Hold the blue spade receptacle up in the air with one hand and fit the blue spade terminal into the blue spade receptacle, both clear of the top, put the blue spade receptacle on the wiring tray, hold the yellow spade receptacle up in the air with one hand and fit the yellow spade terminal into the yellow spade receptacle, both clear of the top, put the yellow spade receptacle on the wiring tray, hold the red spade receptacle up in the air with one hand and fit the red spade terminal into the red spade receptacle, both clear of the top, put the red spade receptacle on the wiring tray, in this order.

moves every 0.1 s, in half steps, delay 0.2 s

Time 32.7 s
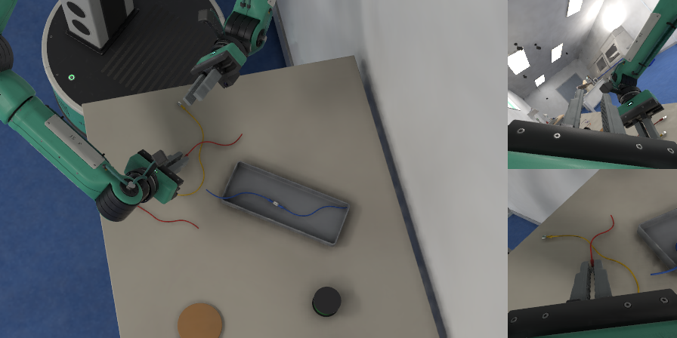C568 R477910421553558562576500436007e380849445 L484870434453476415440579510025e535842560

R474410417494558507500e430436494
R473438394497566504500
R473472384498566502500
R472500376498566498500
R476526379499566494500
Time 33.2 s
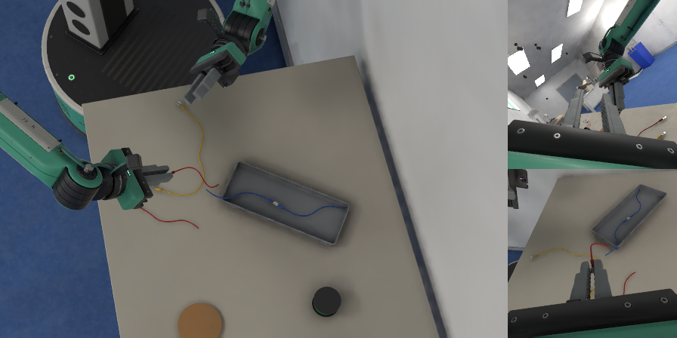C568 R471891397572563528536500407007e364834443 L483870434454476415440580510025e535842561

R485564403500566492500
R494594429500564490500
R500608461500546492500
R504606482499524496500
R505582495498510498500
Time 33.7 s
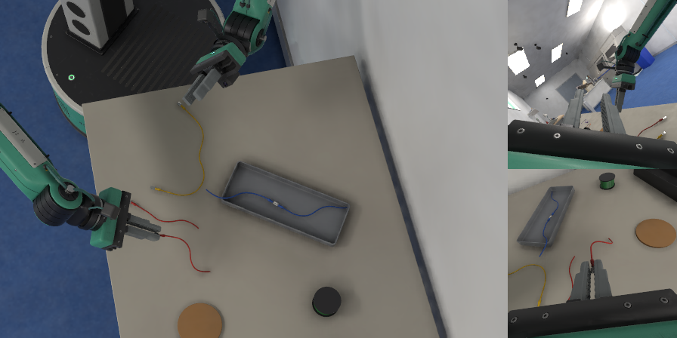C568 R468908374580558486483500401007e367846449 L483870434453476415440580510025e535842561

R504556503500504500511
R501526504
hold
hold
hold
